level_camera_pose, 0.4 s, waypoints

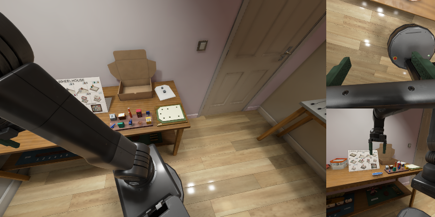R -554 437 209, 0 100 0, 87 0 50, 110. Base. Camera 716, 0 76 65, 100 0 0
R361609302500600500587500550110 B500500500

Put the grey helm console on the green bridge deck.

R364610304
